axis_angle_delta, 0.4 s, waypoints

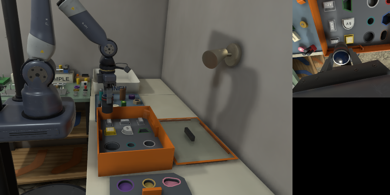R 320 26 178, 0 0 -100, 18 -98 0, 49. Base. Camera 269 -869 533, 23 90 -36, 97 -22 7

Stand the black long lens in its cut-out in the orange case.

position: 0.9 -11.5 -2.4; gripper: 3.8
base: 0.0 0.0 0.0
